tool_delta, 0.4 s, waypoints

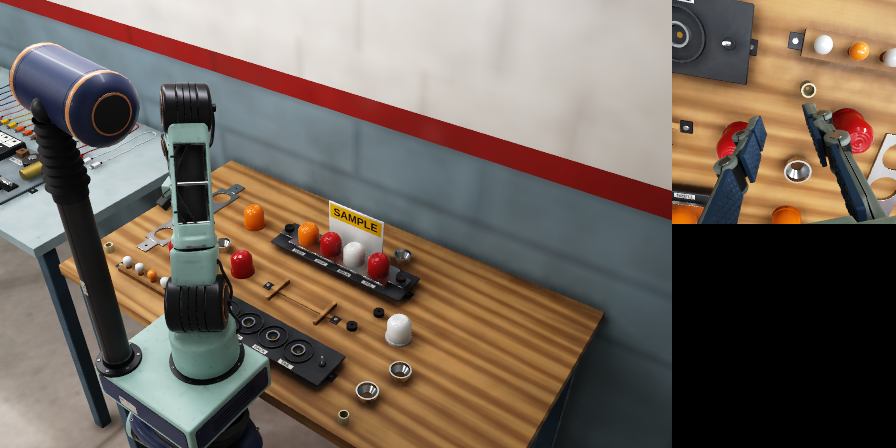R -376 1051 1368, 0 100 0, -98 0 20, 44. Base. Camera 1190, 0 59 81, 100 1 0

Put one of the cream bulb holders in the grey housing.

R498534574499500490500 B500500500
